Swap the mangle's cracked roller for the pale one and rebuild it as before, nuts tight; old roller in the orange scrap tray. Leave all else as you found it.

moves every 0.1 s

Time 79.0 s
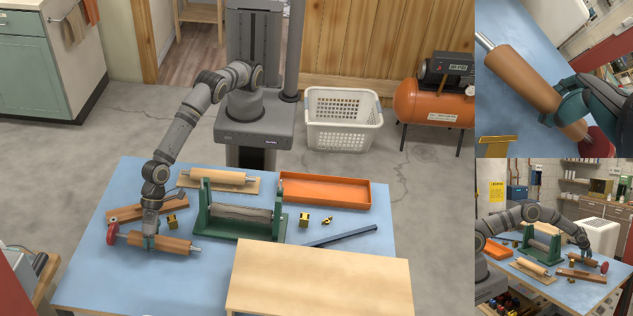C543 R434784465495600501481500402035t512513605i520561605m505561606e476706553

Rt500499500i500501500m500501500
Rt500499500i500502500m500502500
Rt500499500i500502500m500502500
Rt500498500i500503500m500502500
Rt500493500i500508500m500510499
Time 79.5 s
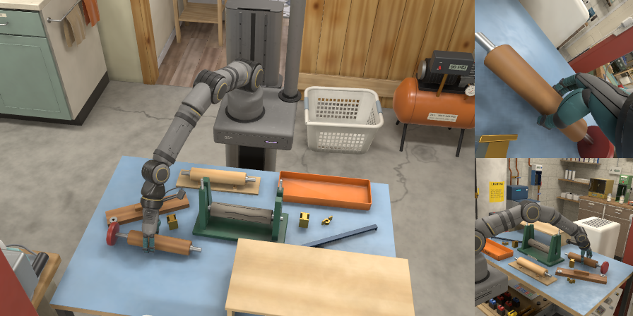C543 R434784466495600501481500402042t512510605i520565606m505564606e476706553

Ri500509500
Rt500496500m500507499
R500500500i500503500
R500493500t500501500
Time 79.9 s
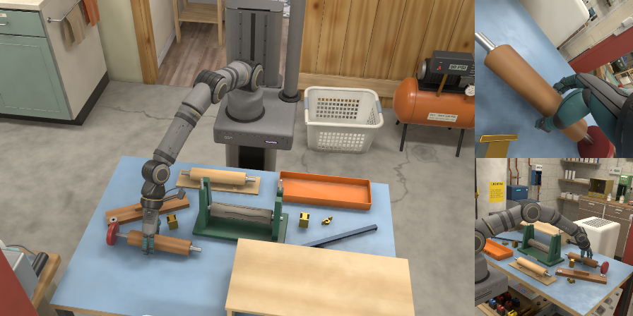C543 R434784466495600501481500402056t512505605i520573606m505573605e476706553

R501480500
R503461501
R507444502e516472508
R514432504
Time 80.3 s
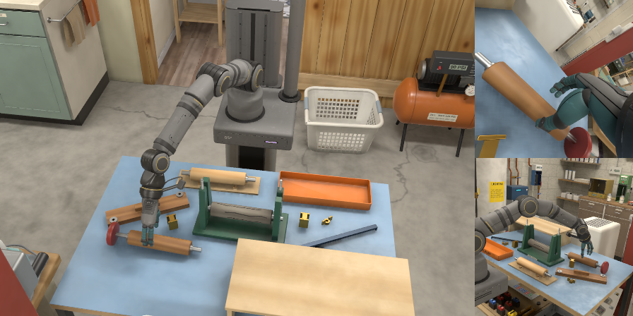C543 R436771466495600500481500402055t512506605i520573606m505573605e478701555

R521426507
R530427510
R538430513500500499500
R547436515
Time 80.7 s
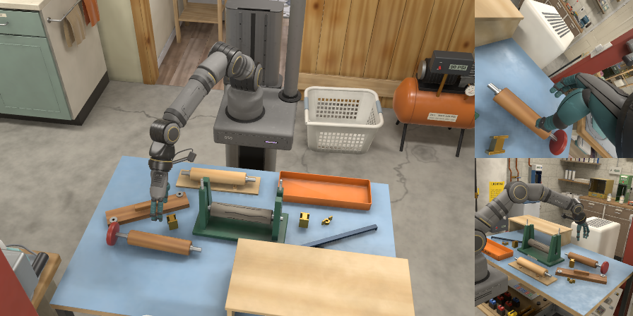C543 R446747469495600500481499402055t512506605i520573606m505573605e487687561

R554443517501500498500
R562454519501500498500
R568466522
R572481523500500498500
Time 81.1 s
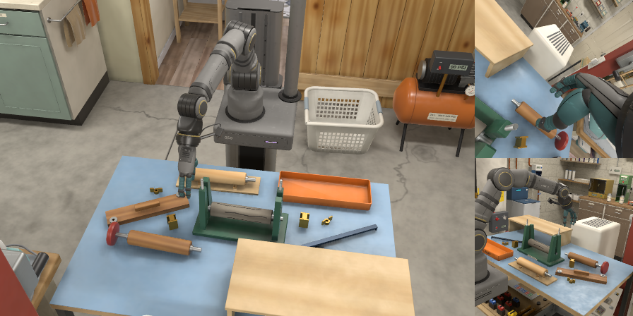C543 R467732476497600500481499402055t512506605i520573606m505573605e498675572

R574498523500500498500
R570518522
R563536520501500498500
R552552517
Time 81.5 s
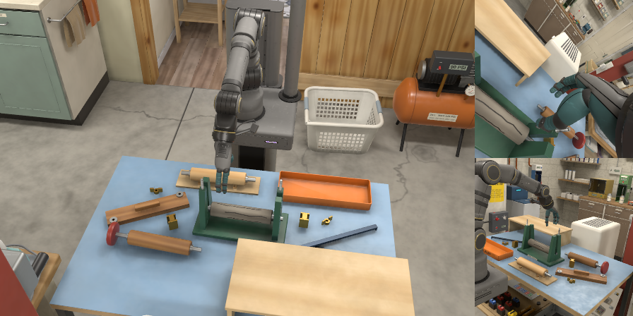C543 R490738483499600500481500402055t512506605i520573606m505573605e505670583

R539565513
R527572508500500499500
R515575505
R507569503
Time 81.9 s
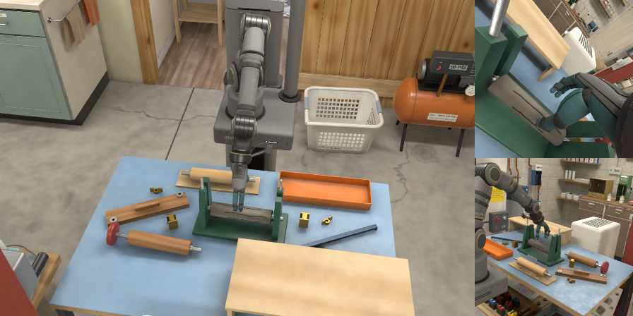C543 R499762486499600500481500402055t512506605i520573606m505573605e509672578

R502557502
R500539501
hold
R499508500
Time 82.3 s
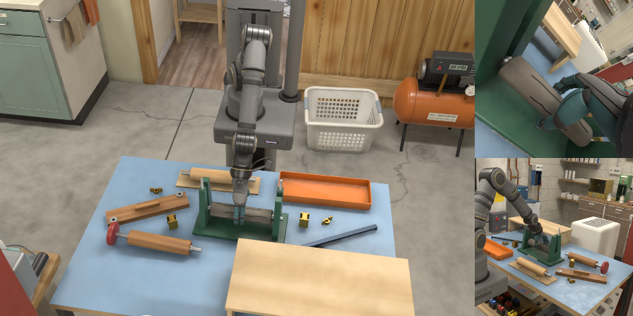C543 R500775486500600500481500402055t512506605i520573606m505573605e510677571

hold
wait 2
Rt500502500i500498500m500497500
Rt500504500i500496500m500495500
Rt500504500m500495500
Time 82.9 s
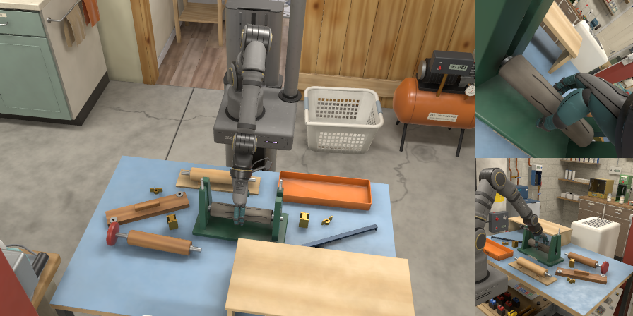C543 R500775486500600500481500402051t512507605i520571606m505571605e510677571

Rt500504500i500496500m500495500
Rt500504500i500496500m500495500
Rt500504500i500495500m500495500
Rt500504500i500495500m500495500
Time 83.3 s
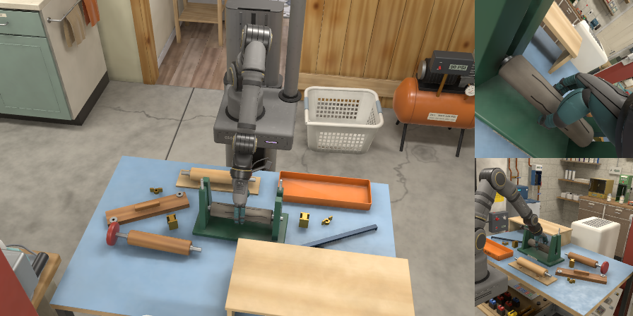C543 R500775486500600500481500402041t513512605i520566606m505565605e510677571

Rt500504500i500495500m500501500
Rt500501500i500499500m500501500
Rt501506499i500497499m500496499
Rt501514497i499493498m500492498
Rt501519496i499489498m500489497
hold
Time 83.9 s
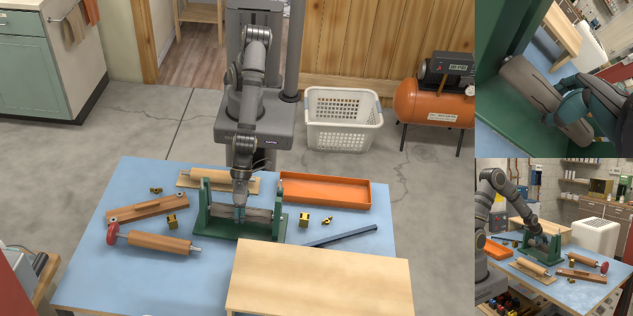C543 R500776486500600500481500402035t513516604i520563605m506563605e510677571

Rt501518496i499489498m499489497
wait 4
R499498501
hold
hold
R499495500
R499491499
R499478499
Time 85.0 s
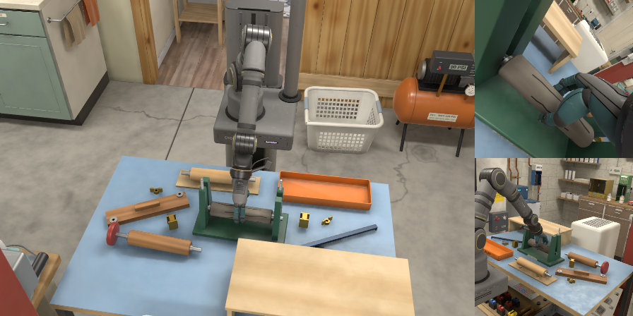C543 R500775486500600500481500402035t513515604i520563605m505563605e510677571

R499463499
R499448500
R499436500
R499430500
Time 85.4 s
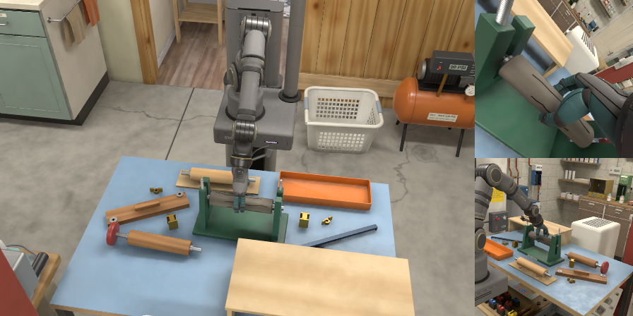C543 R500760485500600500481500402035t513515604i520563605m505563605e510672578

R499427501
R500424501
R504421502
R513421507
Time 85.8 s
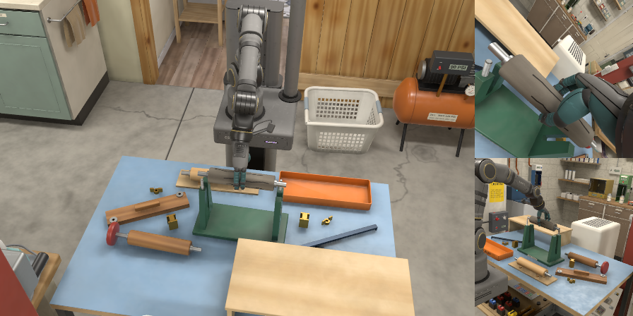C543 R500736486500600500481500402035t513515604i520563605m505563605e507668588

R524426513
R540441521500499500500
R553459527
R563483531
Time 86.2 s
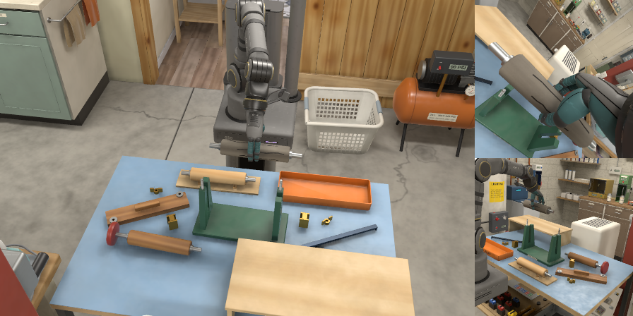C543 R511715492500600500482500402035t513515604i520563605m505563605e506666596

R567502533501499500500
R567520534
R565531533500498500500
R561541531
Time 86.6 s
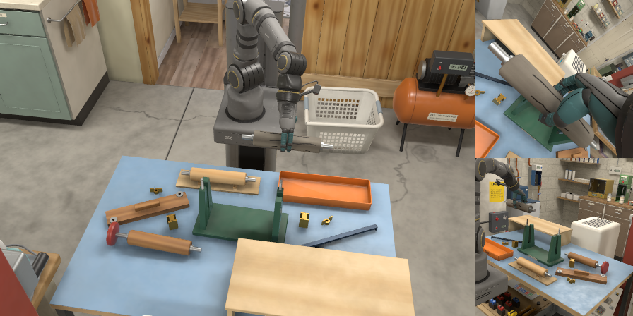C543 R534719503499600500482500402035t513515604i520563605m505563605e506665601

R558547529
R553553527501499500500
R550557526
R544561523
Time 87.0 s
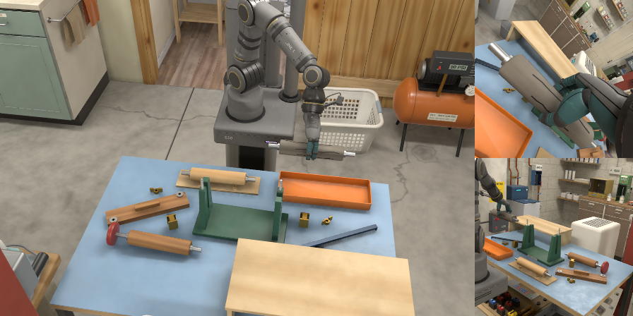C543 R553737512499600500484500401035t513515604i520563605m505563605e510666598

R540565521500499499500
R532568517e535512480
R524569514
R515560509
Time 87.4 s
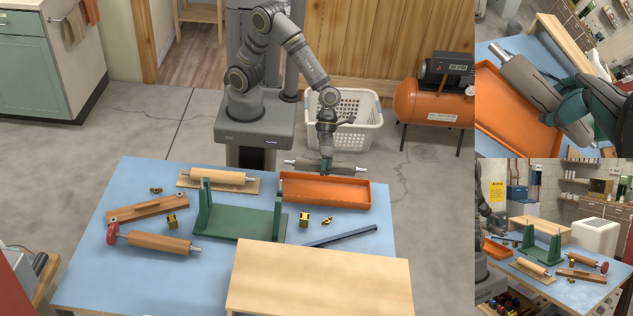C543 R566760518499600500485500401035t513515604i520563605m505563605e521670592

R507547505
R501527502
R499512500
hold
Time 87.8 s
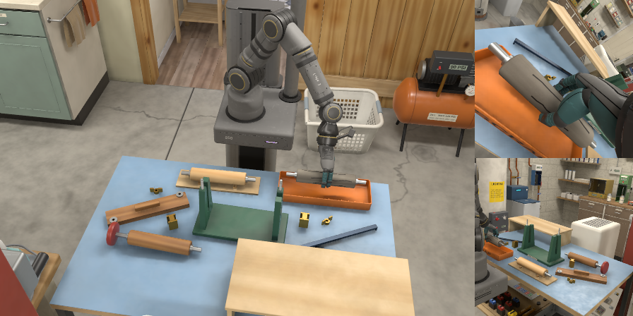C543 R567773520499600500485500401035t513515604i520563605m505563605e528673588

hold
hold
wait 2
R499506500500499500500
R499515501500499501500
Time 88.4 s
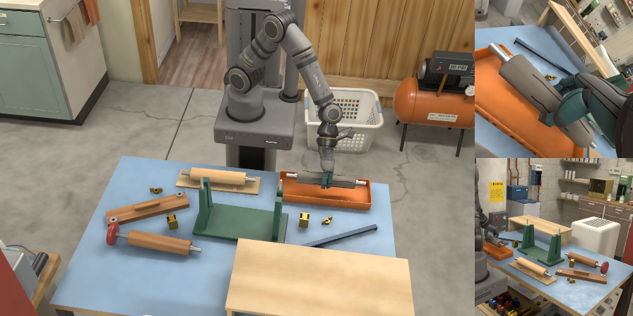C543 R568774520499600500485500401035t513515604i520563605m505563605e529673588

R499524501
R499527500
R499523500
R499516500
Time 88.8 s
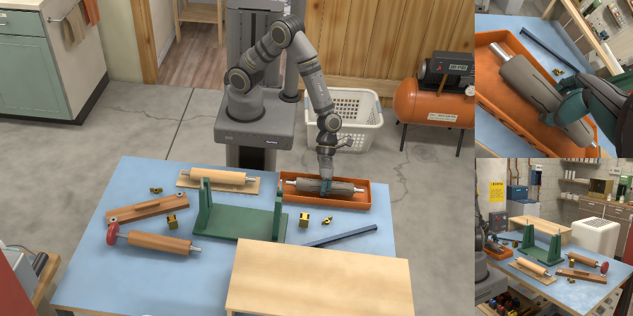C543 R568783520498600500485500401035t513515604i520563605m505563605e534677585

R499508500
hold
hold
hold
R499500500t500514497i499492499m500493498
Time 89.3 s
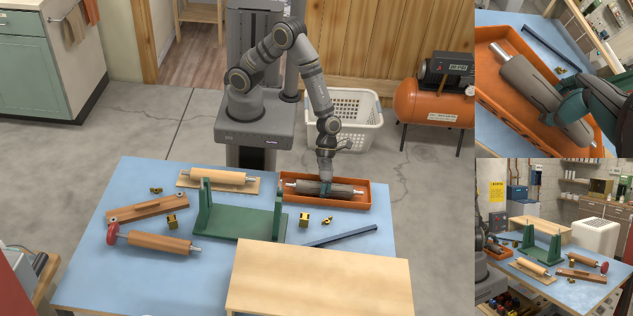C543 R568785520498600500485500401035t513515604i520563605m505563605e536678585

Rt500505500i500497500m500498500
R499499500t500499500i500501500m500501500
Rt500499500i500501500m500501500
Rt500499500i500502500m500502500
Rt500498500i500502500m500502500
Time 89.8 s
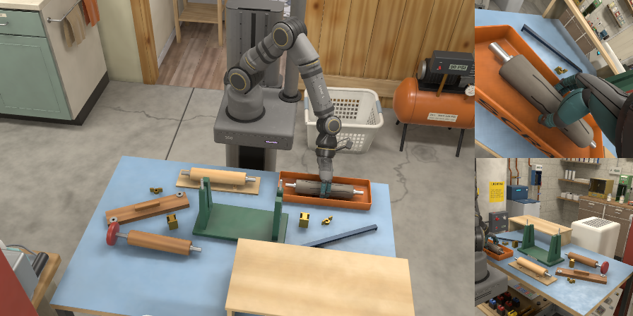C543 R568785520498600500485500401040t512513605i520565605m505565605e536678585

Rt500495500i500506500m500506500
Rt500495500
hold
hold
R499497500
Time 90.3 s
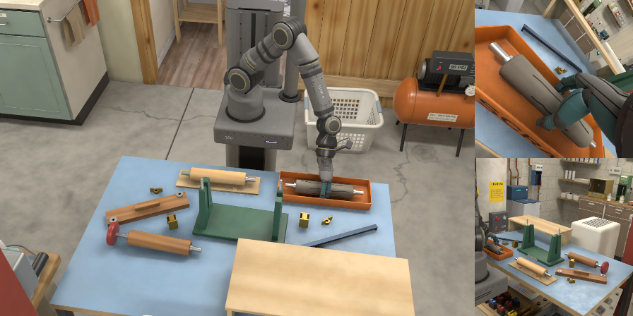C543 R568785520498600500485500401050t512508605i520570605m505571605e536678585

R499487500
R497475500
R488466501501500500500
R476463502503500499500
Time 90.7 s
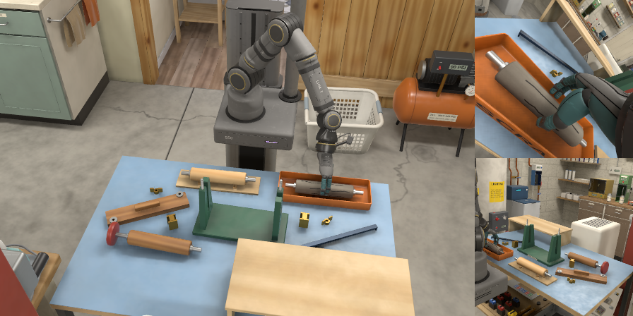C543 R567779520498600500485500401050t512508605i520570605m505571605e531675587

R457466503505500499500
R440472504507500499500
R429479506508500499500
R424485507508500498500
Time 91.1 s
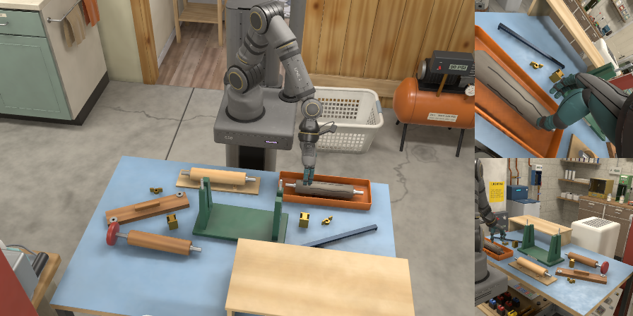C543 R550768521500600507486507401051t512508605i520570605m505571605e517668593

R422490507509501498500
R421494507509501498500
R421497506509500499500
R421499506509500499500
